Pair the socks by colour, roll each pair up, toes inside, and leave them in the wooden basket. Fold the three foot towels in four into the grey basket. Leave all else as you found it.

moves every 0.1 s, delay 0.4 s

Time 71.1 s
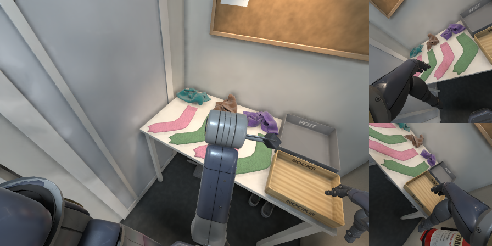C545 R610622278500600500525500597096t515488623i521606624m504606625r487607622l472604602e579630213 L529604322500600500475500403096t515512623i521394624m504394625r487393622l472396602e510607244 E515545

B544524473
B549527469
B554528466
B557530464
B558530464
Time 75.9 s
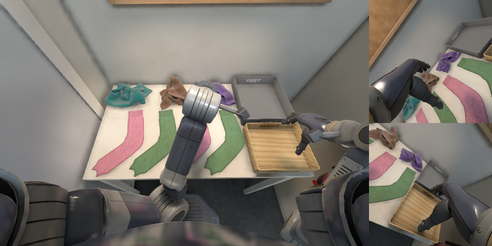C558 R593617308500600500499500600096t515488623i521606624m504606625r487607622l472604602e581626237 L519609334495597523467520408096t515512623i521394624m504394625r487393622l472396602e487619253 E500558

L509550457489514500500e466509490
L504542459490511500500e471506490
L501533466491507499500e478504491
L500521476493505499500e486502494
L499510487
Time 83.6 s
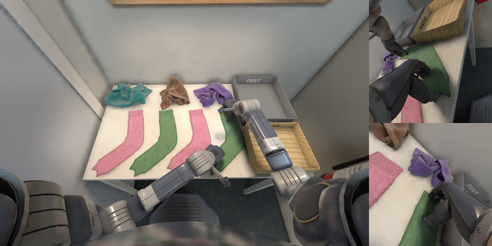C558 R558673370500600500488500599055t515512624i521582625m504582625r488583622l473585609e581621268 L534673302500600500429500430055t515488624i521418625m504418625r488418622l473415609e449632243 E500558

Ri500495500m500496500r500495500 Li500505500m500505500r500505500
Rt500504500i500495500m500496500r500495500l500496500 Lt499497500i500505500m500505500r500505500l500504500
Rt500504500i500495500m500496500r500495500l500495500 Lt499497500i500505500m500505500r500505500l500505500
Rt500504500i500495500m500496500r500495500 Lt500496500i500505500m500505500r500505500
Rt500505500i500495500m500496501r500495500l500495500 Lt500496500i500506500m500505500r500505500l500505500
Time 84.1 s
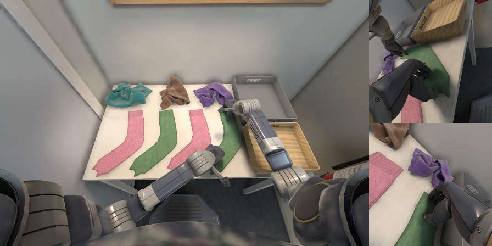C558 R558673370500600500488500599042t515518624i521575625m504575625r488574622l473576609e581621268 L534673302500600500429500430040t516481624i521425625m504426625r488426622l473424609e449632243 E500558

Rt500505500i500495500m500496501r500495500l500495500 Lt500496500i500506500m500505500r500505500l500505500
Rt500505500i500495500m500495500r500495500l500495500 Lt500496500i500506500m500505500r500505500l500505500
Rt500506500i500495500m500495500r500495500l500495500 Lt500496500i500507499m500505500r500505500l500505500
Rt499506500i500495500m500495500r500495500l500495500 Lt500496500i500507499m500505500r500505500l500505500
Rt499507500i500494500m500495500r500494500l500495500 Lt500496500i500507500m500505500r500505500l500505500
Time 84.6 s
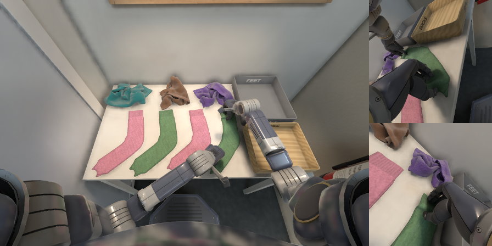C558 R558673370500600500488500599033t515521625i521569625m504570625r488567622l472570609e581621268 L534673302500600500429500430030t515477624i521430626m504433625r488433622l472430609e449632243 E500558

Rt499508499i500494500m500495500r500494500l500495500 Lt500495500m500505500r500505500l500505500
Rt500509499i500494500m500495500r500494500l500495500 Lt500495500i500507500m500505500r500505500l500505500
Rt500509499i500494500m500495500r500494500l500494500 Lt500495500i500509499m500505500r500505500l500505500
Ri500494500m500495500r500494500l500494500 Lt500495500i500509499m500505500r500506500l500506500
Rt500508499i500493499m500495500r500494500l500494500 Lt500495500i500510499m500505500r500506500l500506500
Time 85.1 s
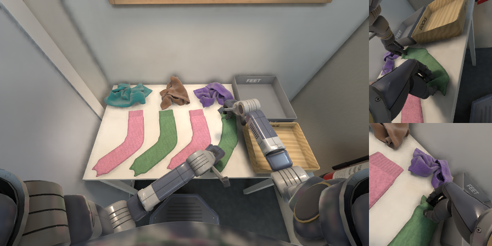C558 R558673370500600500488500599019t515526625i521560626m504561625r488558622l472561609e581621269 L534673302500600500429500429016t515470624i521438626m504441625r488442622l472439609e449632243 E500558

R500501499t500508500i500493499m500495500l501494500 Lt500495500i500509499m500506500r500506500l501506500
Rt500504500m500495500 Lt500495500i500504499m500506500
Rt499503499m500495500 Lt500493500
Rt500513497i500496499m500498499 Lt500495499i500504499m500502499
Rt502527491i499489496m500496497 Lt502481493i499512495m500506496l500501500
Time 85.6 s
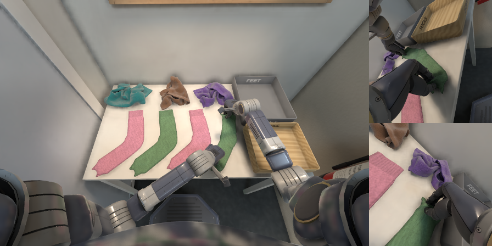C558 R558673370500600500488500599006t515532625i521552626m504554625r487549622l472553609e581621269 L534673302500600500429500429003t515464625i521444627m504447626r488450622l472447609e449632243 E500558

Rt504539483i498483492m501493495 Lt504468485i498519492m501510494
Rt504541479i497479490m501491495 Lt505460478i497524488m501513493
Lt505461479
Ri497478489
hold
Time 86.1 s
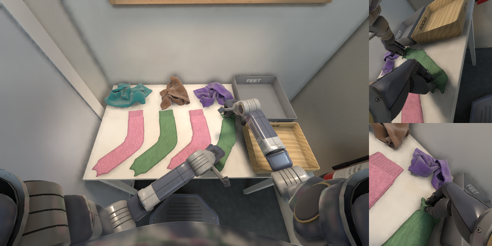C558 R558673370500600500488500599000t516536625i522549625m504550625r488547622l473549609e581621269 L534673302500600500429500430000t515463625i521449626m503450626r488453622l473451610e449632244 E500558

Rm500491495
Rt505540479
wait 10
R500495499 L501496499
R501488497 L503489500
R501480496 L504481502
R500474494e506497499 L504475502
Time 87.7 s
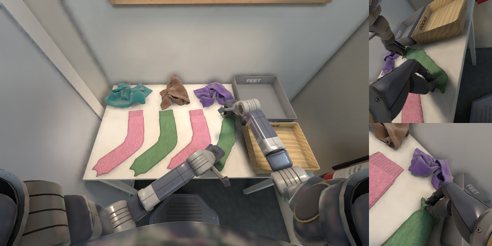C558 R558673370500600500488500599000t515538625i522550625m505549625r488547622l473549609e581621269 L534673302500600500429500429000t516462625i522449626m508450626r488454622l473451609e449632243 E500558

R499470494e508497500 L502471503
R497468493e506497502 L499469503
R494467493 L495466504
R490465493 L492464504
R485466493 L489465504
